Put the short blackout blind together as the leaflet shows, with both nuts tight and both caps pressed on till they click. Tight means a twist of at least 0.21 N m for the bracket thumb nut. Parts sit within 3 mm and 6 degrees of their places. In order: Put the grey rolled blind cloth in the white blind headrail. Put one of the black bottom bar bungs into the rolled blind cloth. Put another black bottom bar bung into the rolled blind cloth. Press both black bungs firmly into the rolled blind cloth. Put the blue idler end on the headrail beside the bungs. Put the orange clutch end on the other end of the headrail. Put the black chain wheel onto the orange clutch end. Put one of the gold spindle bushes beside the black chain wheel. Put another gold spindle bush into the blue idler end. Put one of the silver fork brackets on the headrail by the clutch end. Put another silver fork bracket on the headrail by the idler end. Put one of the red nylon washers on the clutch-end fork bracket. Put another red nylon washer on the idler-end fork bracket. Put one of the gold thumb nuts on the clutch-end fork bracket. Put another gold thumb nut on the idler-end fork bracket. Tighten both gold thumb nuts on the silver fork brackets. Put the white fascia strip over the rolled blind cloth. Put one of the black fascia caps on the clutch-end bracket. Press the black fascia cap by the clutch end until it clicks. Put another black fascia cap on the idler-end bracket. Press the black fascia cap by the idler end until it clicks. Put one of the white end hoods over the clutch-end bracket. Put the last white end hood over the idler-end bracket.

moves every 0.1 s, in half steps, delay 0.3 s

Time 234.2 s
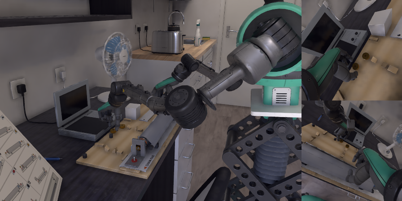C519 R508599506494598482406501535016t517525607i517568608m506544574r490540566l478539559e597582559 L457618500500600499564499423024t515480624i515426625m506457574r490460566l478461560e522565413

hold
L500508500
L500518502500500502500
L502522502
L500520500
hold
L498508498i499496501
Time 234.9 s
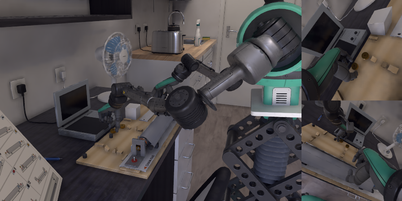C519 R509599506494598482406501535016t517525607i517568608m506544574r490540566l478539559e597582559 L457620500500600499564500423023t515480624i516428625m506457574r490460566l478461560e522565414

L498506498498500500500i499495501
Li499494501
hold
Lt500498500i499500500
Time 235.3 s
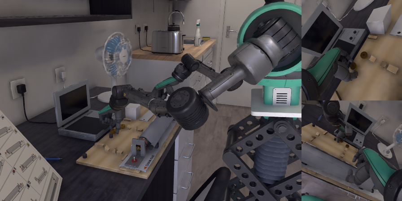C519 R509599506494598482406501535016t517525607i517568608m506544574r490540566l478539559e597582559 L457621500499600500564501423022t515480624i516430625m506457574r490460566l478461560e522566414

Lt500496500i499503500
Li500504500
Lt500496500i500504500
Lt500497500i500504500
Lt500497500i500503500
Lt499496500i499499500
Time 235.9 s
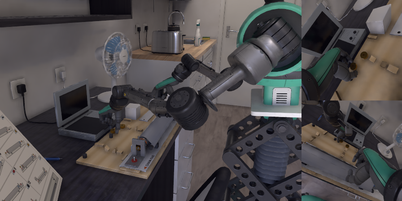C519 R509599506494598482406501535016t517525607i517568608m506544574r490540566l478539559e597582559 L457622500499600500564501423018t515477624i515433625m506457574r490460566l478461560e522566414

Lt500496499i500504499r500500499
Lt501492498i501509497m500500497r500500497l501499498
Li501510497
L500498500m500500497r500500497l501499497
